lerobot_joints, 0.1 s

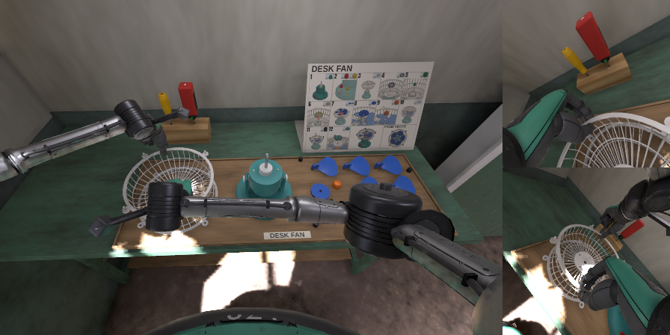R joints 53 1 -86 97 17 -84 70, 349 184 942, 0 0 -100, 93 38 0, 3, tips 15 36 124, 24 54 126, 7 55 125, -9 40 58, -21 39 53. L joints 62 51 -77 91 36 -65 73, 568 272 941, 1 -1 -100, -93 -38 0, 1, tips 15 -37 124, 23 -53 125, 6 -53 125, -10 -40 60, -21 -40 54. Torso joints 372. Base. Head 0 49. Camera 88 0 1426, 64 0 -77, 0 -100 0
{"right_j1.pos": 52.8, "right_j2.pos": 1.4, "right_j3.pos": -86.2, "right_j4.pos": 97.5, "right_j5.pos": 17.0, "right_j6.pos": -83.6, "right_j7.pos": 70.2, "right_grip.pos": 3, "right_thumb_x.pos": 15.0, "right_thumb_y.pos": 36.4, "right_thumb_z.pos": 124.3, "right_index_x.pos": 24.0, "right_index_y.pos": 54.1, "right_index_z.pos": 126.2, "right_middle_x.pos": 6.8, "right_middle_y.pos": 55.0, "right_middle_z.pos": 124.9, "right_ring_x.pos": -9.4, "right_ring_y.pos": 40.3, "right_ring_z.pos": 58.0, "right_little_x.pos": -21.1, "right_little_y.pos": 39.3, "right_little_z.pos": 52.9, "left_j1.pos": 62.1, "left_j2.pos": 51.3, "left_j3.pos": -77.4, "left_j4.pos": 91.3, "left_j5.pos": 36.0, "left_j6.pos": -64.8, "left_j7.pos": 73.3, "left_grip.pos": 1, "left_thumb_x.pos": 15.4, "left_thumb_y.pos": -36.5, "left_thumb_z.pos": 123.8, "left_index_x.pos": 23.5, "left_index_y.pos": -52.7, "left_index_z.pos": 125.4, "left_middle_x.pos": 6.4, "left_middle_y.pos": -52.6, "left_middle_z.pos": 125.1, "left_ring_x.pos": -9.7, "left_ring_y.pos": -39.9, "left_ring_z.pos": 59.9, "left_little_x.pos": -21.1, "left_little_y.pos": -39.6, "left_little_z.pos": 54.1, "t1.pos": 372.2, "forward.pos": 0.0, "left.pos": 0.0, "turn_left.pos": 0.0, "pan.pos": 0.0, "tilt.pos": 48.7}

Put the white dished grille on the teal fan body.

{"right_j1.pos": 53.9, "right_j2.pos": 1.3, "right_j3.pos": -84.3, "right_j4.pos": 99.6, "right_j5.pos": 18.4, "right_j6.pos": -86.3, "right_j7.pos": 69.2, "right_grip.pos": 0, "right_thumb_x.pos": 16.9, "right_thumb_y.pos": 49.4, "right_thumb_z.pos": 119.8, "right_index_x.pos": 22.3, "right_index_y.pos": 47.0, "right_index_z.pos": 123.6, "right_middle_x.pos": 6.3, "right_middle_y.pos": 50.7, "right_middle_z.pos": 122.8, "right_ring_x.pos": -9.5, "right_ring_y.pos": 40.6, "right_ring_z.pos": 57.3, "right_little_x.pos": -21.1, "right_little_y.pos": 40.5, "right_little_z.pos": 51.6, "left_j1.pos": 63.5, "left_j2.pos": 52.2, "left_j3.pos": -76.2, "left_j4.pos": 93.3, "left_j5.pos": 37.5, "left_j6.pos": -67.1, "left_j7.pos": 72.2, "left_grip.pos": 0, "left_thumb_x.pos": 16.3, "left_thumb_y.pos": -45.8, "left_thumb_z.pos": 120.9, "left_index_x.pos": 22.2, "left_index_y.pos": -47.0, "left_index_z.pos": 123.4, "left_middle_x.pos": 5.9, "left_middle_y.pos": -47.8, "left_middle_z.pos": 122.9, "left_ring_x.pos": -9.8, "left_ring_y.pos": -40.9, "left_ring_z.pos": 57.7, "left_little_x.pos": -20.7, "left_little_y.pos": -39.3, "left_little_z.pos": 52.6, "t1.pos": 372.3, "forward.pos": 0.0, "left.pos": 0.0, "turn_left.pos": 0.0, "pan.pos": 0.0, "tilt.pos": 48.6}
